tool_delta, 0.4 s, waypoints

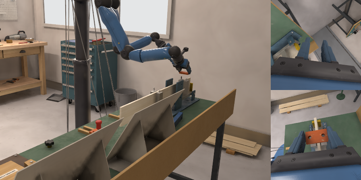R 341 401 1866, 43 64 63, 83 0 -56, 61. L 308 383 2207, 67 71 -22, 73 -59 34, 34. Base. Camera 634, 1 28 96, 100 -3 0

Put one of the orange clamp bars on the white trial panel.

R489499510500500500490 L500500500 B500500500
